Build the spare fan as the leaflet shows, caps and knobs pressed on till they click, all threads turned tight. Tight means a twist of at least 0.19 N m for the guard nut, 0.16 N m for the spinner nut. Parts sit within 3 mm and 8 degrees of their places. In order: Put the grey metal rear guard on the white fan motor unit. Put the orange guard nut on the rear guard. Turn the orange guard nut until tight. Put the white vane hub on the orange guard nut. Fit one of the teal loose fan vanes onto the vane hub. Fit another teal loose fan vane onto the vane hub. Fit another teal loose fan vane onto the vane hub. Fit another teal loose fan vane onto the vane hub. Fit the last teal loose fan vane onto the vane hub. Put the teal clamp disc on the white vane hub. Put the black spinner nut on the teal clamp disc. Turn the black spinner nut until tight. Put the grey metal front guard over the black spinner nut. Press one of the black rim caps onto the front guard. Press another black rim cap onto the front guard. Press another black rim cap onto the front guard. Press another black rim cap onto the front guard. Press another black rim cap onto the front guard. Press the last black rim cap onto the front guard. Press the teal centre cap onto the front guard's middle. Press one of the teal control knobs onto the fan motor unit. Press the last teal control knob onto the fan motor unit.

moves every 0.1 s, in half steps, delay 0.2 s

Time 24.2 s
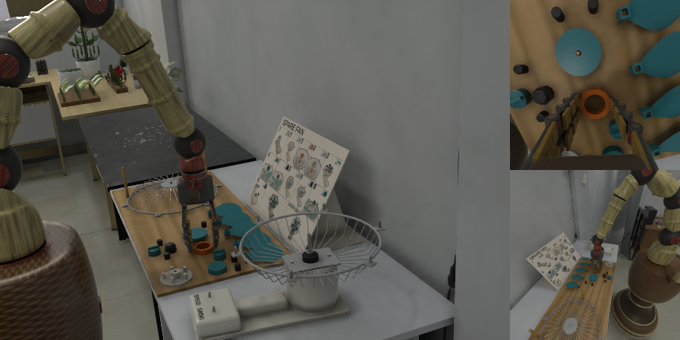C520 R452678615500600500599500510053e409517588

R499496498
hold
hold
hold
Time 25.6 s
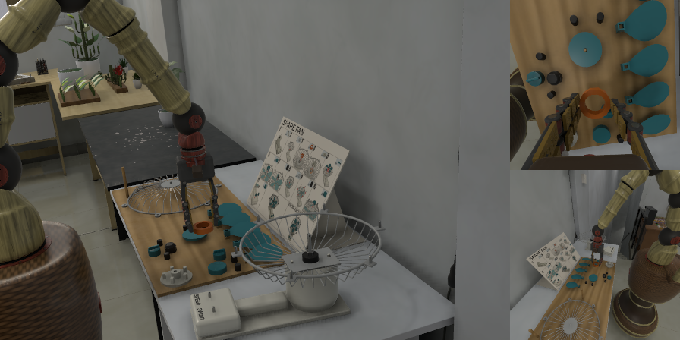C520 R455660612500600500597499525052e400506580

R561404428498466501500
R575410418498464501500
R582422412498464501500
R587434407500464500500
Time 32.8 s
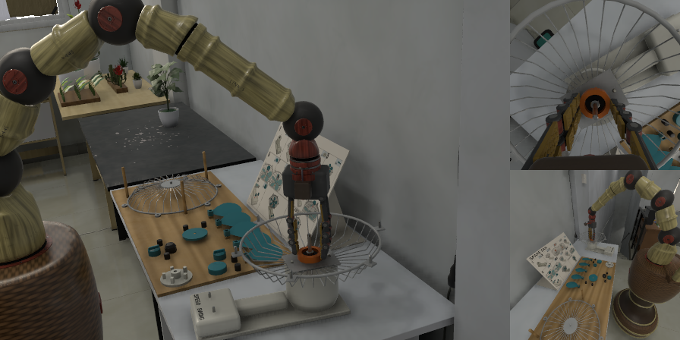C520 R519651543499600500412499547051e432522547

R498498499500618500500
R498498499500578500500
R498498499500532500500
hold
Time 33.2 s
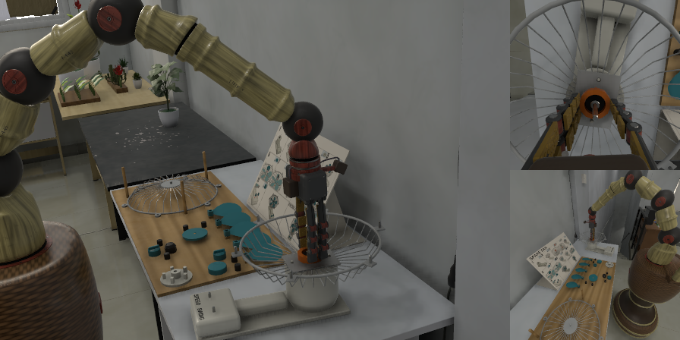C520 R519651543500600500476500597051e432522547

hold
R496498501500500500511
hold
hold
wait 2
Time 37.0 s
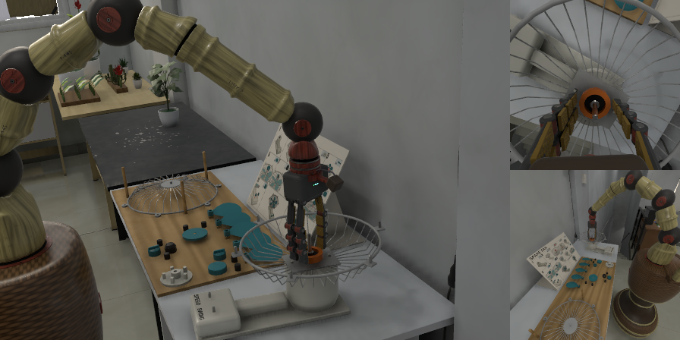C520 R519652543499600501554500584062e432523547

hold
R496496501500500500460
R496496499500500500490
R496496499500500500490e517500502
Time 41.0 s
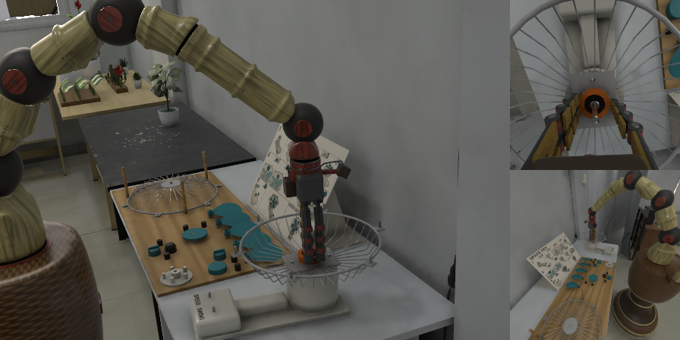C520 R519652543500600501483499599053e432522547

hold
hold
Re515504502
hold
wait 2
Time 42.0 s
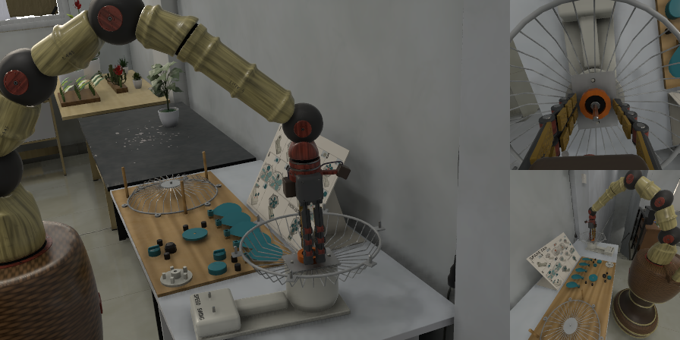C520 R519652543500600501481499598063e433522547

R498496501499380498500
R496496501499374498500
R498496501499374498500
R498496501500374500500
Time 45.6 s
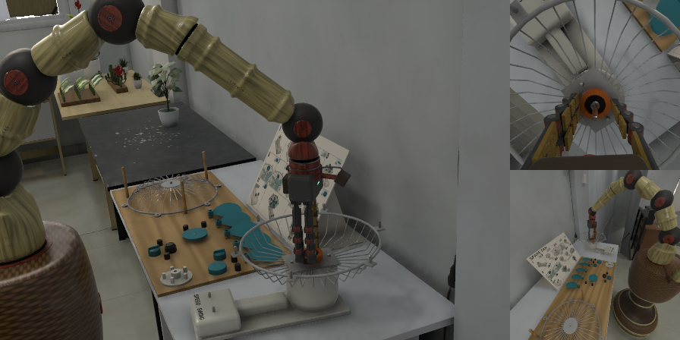C520 R519652543500600500535500594054e433522547

hold
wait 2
R498496501500550500500
R498496501500598500500
R498496501500624500500
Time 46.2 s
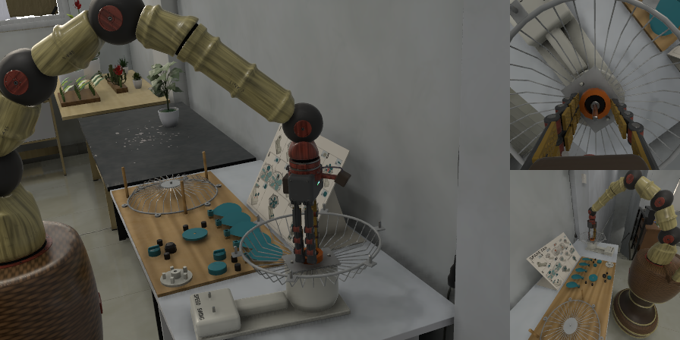C520 R519652543500600500536500593054e433522547

R498496501500626500500
R498496501500626500500
R498496501500626500500
R498496501500626500500
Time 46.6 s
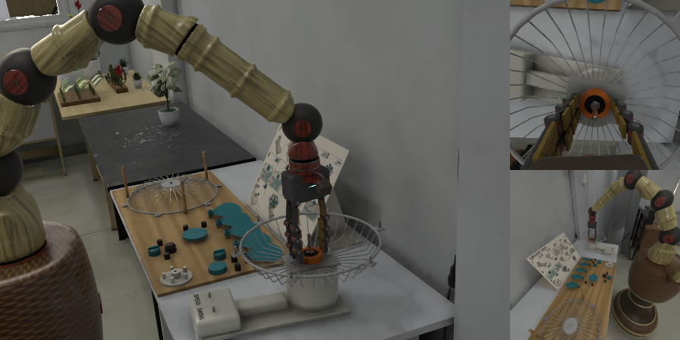C520 R519652543500600500597500523054e432522547

R498496501502626499500
R498496501502626499500
R498496501502626501500
R498496501501626502500
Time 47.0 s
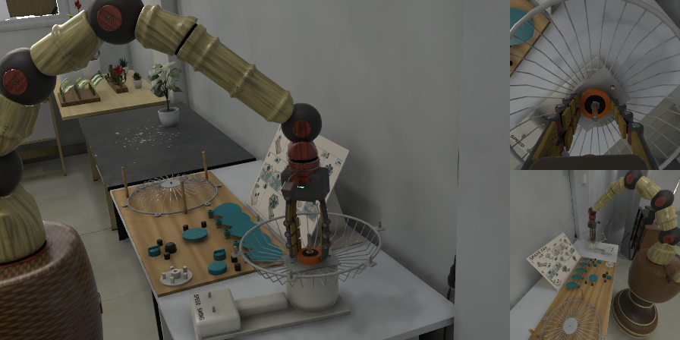C520 R519652543501600500579499439054e432522547

R500496500502626501500
R500496500502626499500
R498496501502626499500
R498496501502626499500
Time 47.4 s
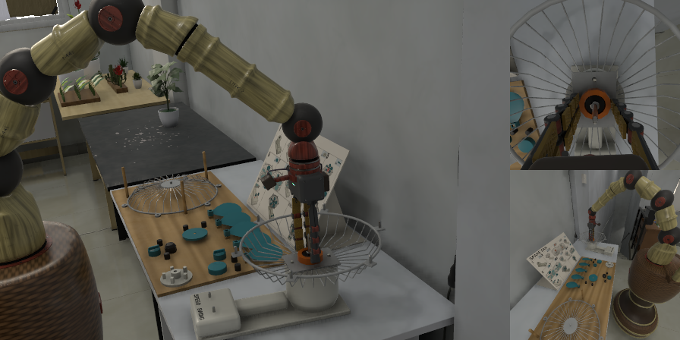C520 R519652543500600499503499400054e433522547

R498496501502626499500
R498496501502626499500
R498496499502626499500
R498496499500626500500
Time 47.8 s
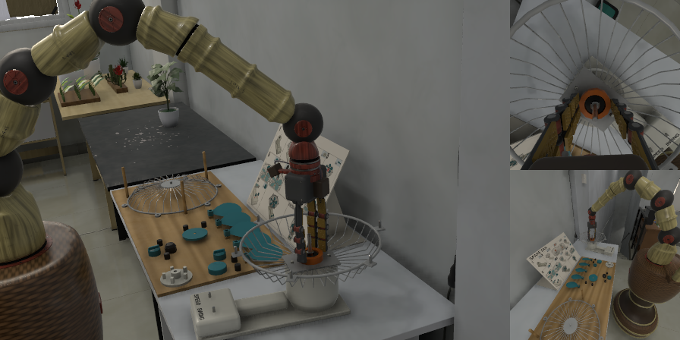C520 R519652543499600500425499434054e433522547

R498496499500626500500
R498496501498626501500
R498496501498626501500
R498496501500626500500
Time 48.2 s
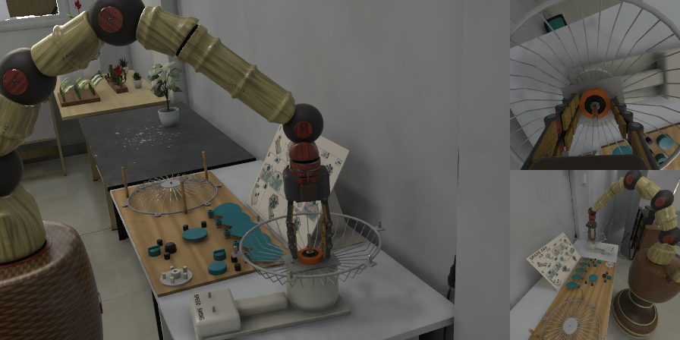C520 R519652543500600500401500516054e433522547

R498496499500626500500
R498496499500626500500
R498496501501618502500
R498496501501576502500
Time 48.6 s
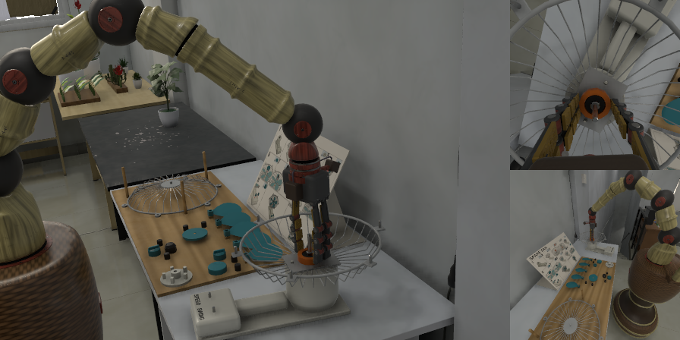C520 R519653543500600500450500587054e432522547

R498496501500532500500
hold
hold
R498496501500500500510
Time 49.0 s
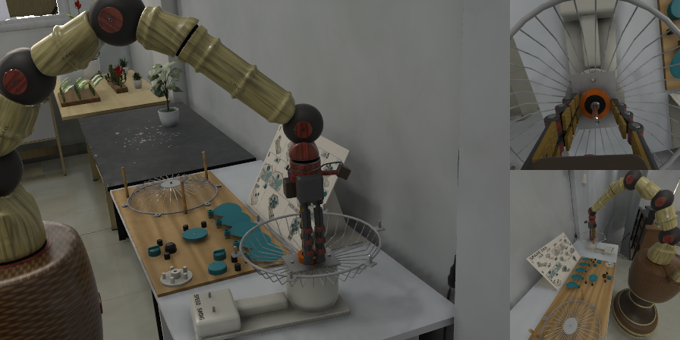C520 R519653543500600500483500598054e433522547

R498496501500500500508
hold
hold
R496496501
hold
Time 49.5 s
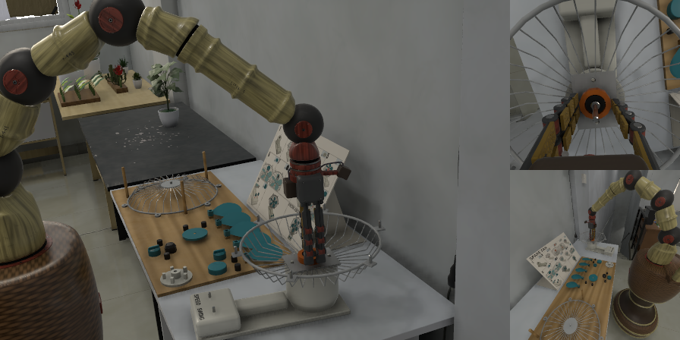C520 R519653543500600500483500598062e433523547

R496496501500492500500
R498496501500452500500
R498496501500406500500
R498496501499380498500
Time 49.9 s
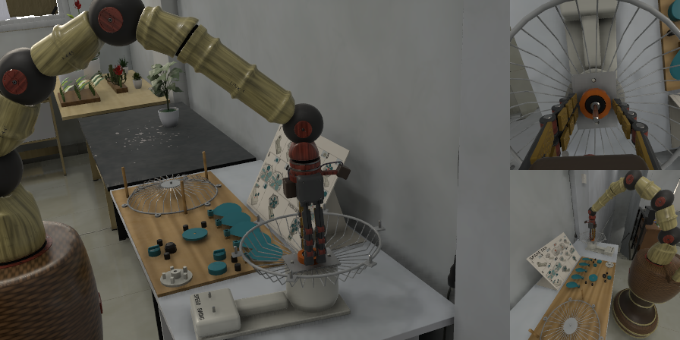C520 R519652543500600500478500598062e433522547

R496496501499376498500
R496496501500376500500
R497498503500376500500
R499498502500376500500
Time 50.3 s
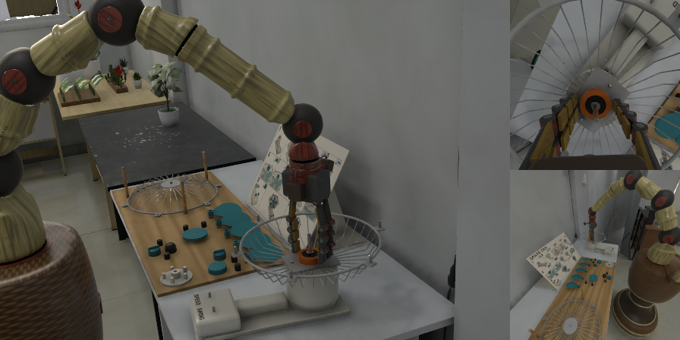C520 R519652543500600500414500551062e432522547

R498496501500376500500
R498494501500376500500
R498496501499376498500
R498496501499376498500
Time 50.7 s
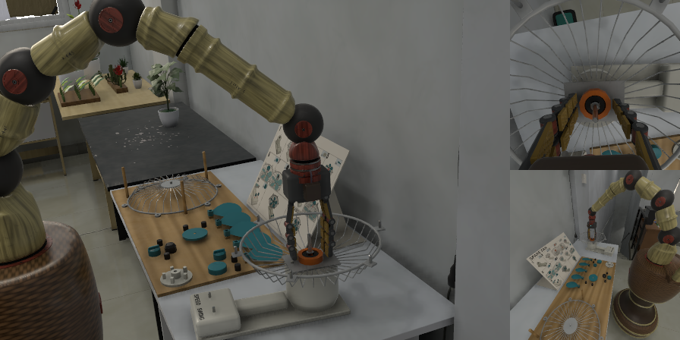C520 R519653543499600500410499456062e433523547

R496496501500384500460
R496496501500424500460
R498498501500470500460
hold
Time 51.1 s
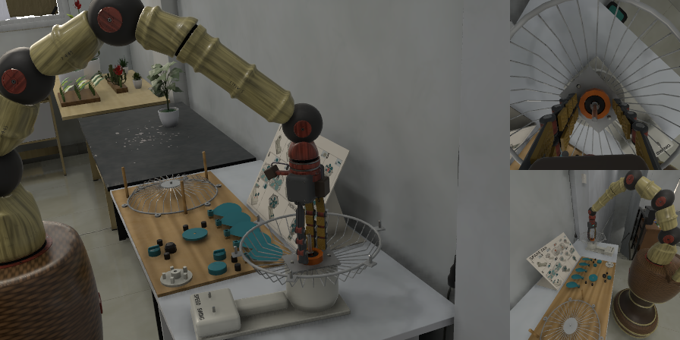C520 R519652543500600500464500407062e432522547

R498496501500500500500
R496496501500500500460
R496496501500500500460
R496496501500500500490
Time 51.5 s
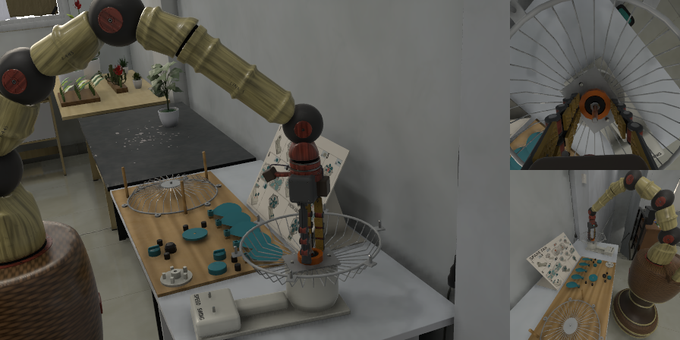C520 R519653543500600500466500406052e432523547

R496496501500500500490
R496496501500500500490
hold
hold
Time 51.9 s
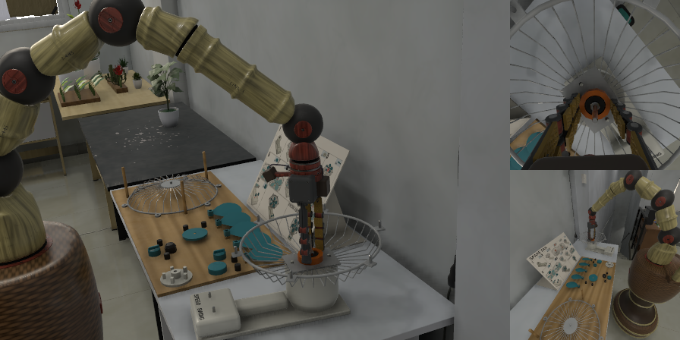C520 R519653543500600500466500406051e432523547

hold
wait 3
R498496501500540500500
R498496501500582500500
R498496501500604500500
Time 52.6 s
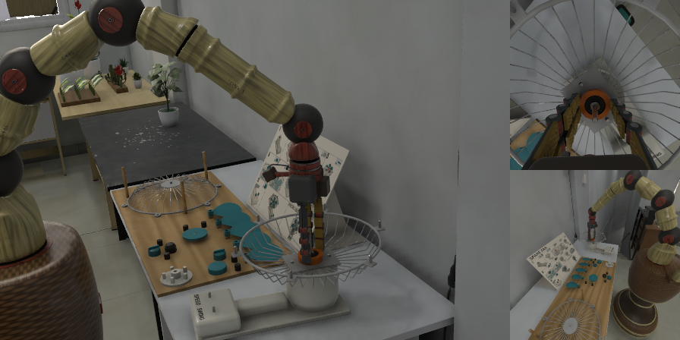C520 R519653543500600500464500407051e432522547

R498496501500604500500
R498496501500604500500
R498496501500606500500
R498496501500606500500
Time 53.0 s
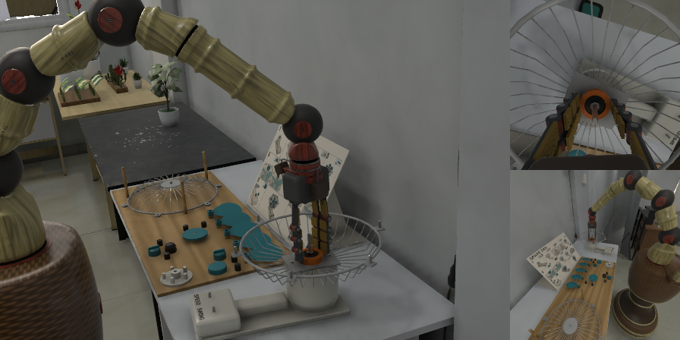C520 R519653543500600500417500445051e432523547

R498496501500604500500
R498496501501604502500
R498496501501604502500
R498496501501594502500
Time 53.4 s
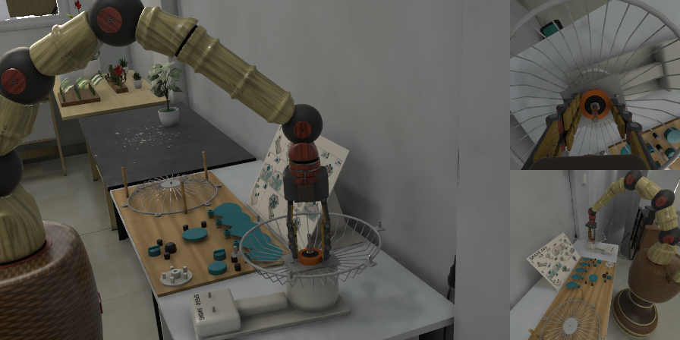C520 R519653543500600500403500524051e432523547

R498496501501580502500
R498496501501562502500
R498496501501546502500
R498496501501532502500
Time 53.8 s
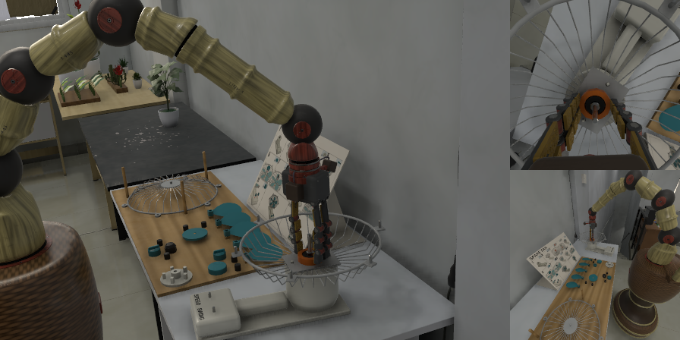C520 R519653543500600500435500576051e432523547

R498496501501524502500
hold
hold
hold
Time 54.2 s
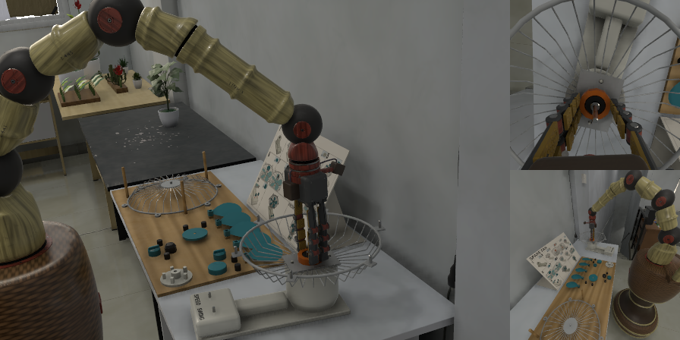C520 R519653543500600500453500588051e432523547

R498496501500506500500
R498496501500508500500
hold
R498496501502504499500
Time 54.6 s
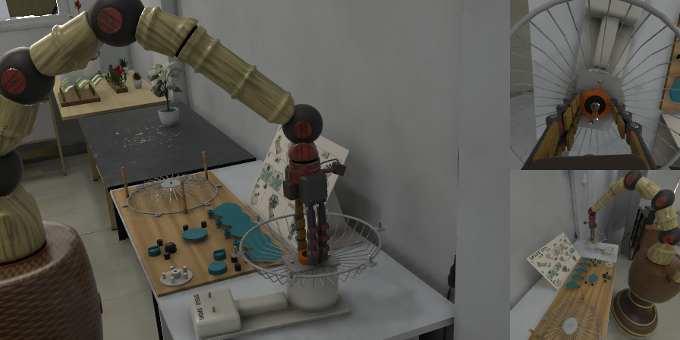C520 R519653543500600500456500590051e432523547

hold
hold
R498496501500502500513
Re516502500
hold
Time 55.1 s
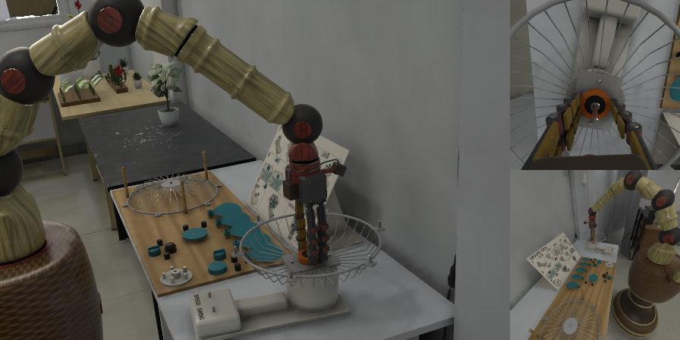C520 R519653543500600500456500590051e432523547

hold
hold
hold
hold
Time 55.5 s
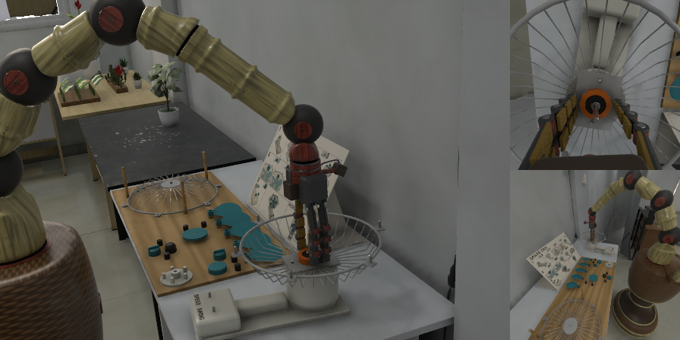C520 R519653543500600500457500590064e433522547

hold
R498478501
R498458501
R496438501500498500500
R493432504500494500500
R491440505500492500500
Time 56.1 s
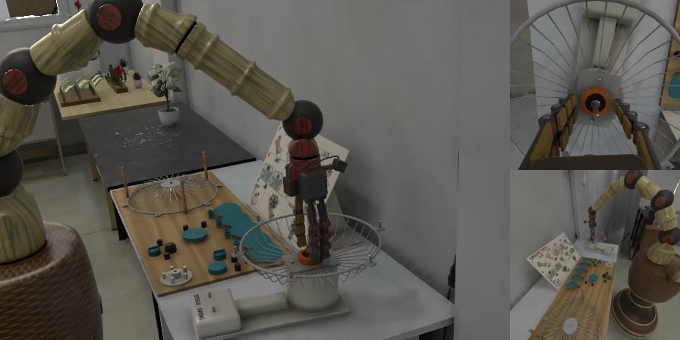C520 R519648543500600500457500590064e430519547

R482452509500488500500
R460458519501480502500
R434452530500472500503
R402460543500464500500
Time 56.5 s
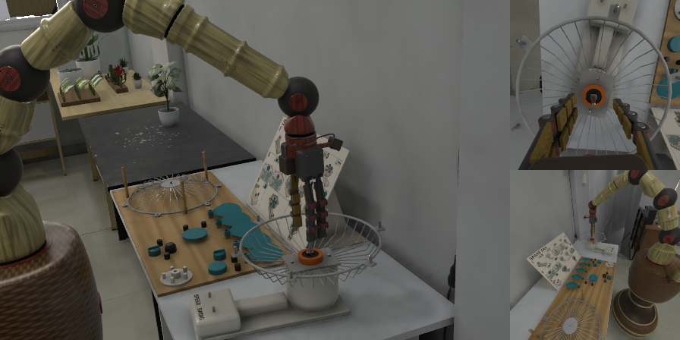C520 R517637544500600500451500587064e424513548

R381472550500458500504
R372488557501456502500
R372502557501456502500
R373516559501456502500
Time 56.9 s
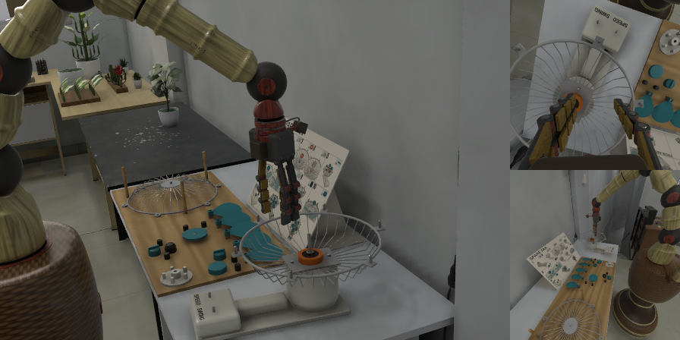C520 R497630552501600500430501571068e406501552

R374524556501454502503
R374532554501454502500
R378542553501454502500
R381554552501456502500
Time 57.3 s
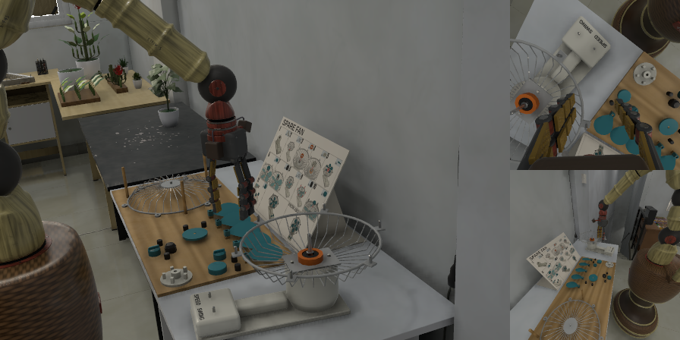C520 R472634564501600500411501546071e390495556

R389564548501456502500
R400576543501456502500
R416584535502460501503
R440576524502468501500
